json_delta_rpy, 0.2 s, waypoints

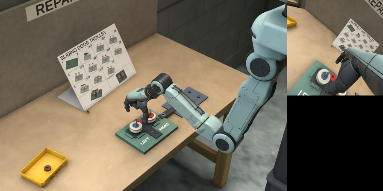R 606 56 110, 1 -2 -100, 100 -1 1, 59, tips 20 3 149, 20 110 150, 8 52 89, -13 48 79. Base. Camera -397 1163 1390, 52 -59 -62, -75 -66 1

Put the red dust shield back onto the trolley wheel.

{"arm": {"position": {"x": 4.7, "y": -8.3, "z": 0.0}, "rotation": {"roll": -1.0, "pitch": -0.3, "yaw": -0.5}, "grip": 0.40, "thumb": {"thumb_x": 0.0, "thumb_y": 10.0, "thumb_z": -3.0}, "index": {"index_x": 0.0, "index_y": -8.8, "index_z": -1.9}, "middle": {"middle_x": 0.0, "middle_y": 0.0, "middle_z": -0.1}, "ring": {"ring_x": 0.2, "ring_y": -0.1, "ring_z": 0.1}}}
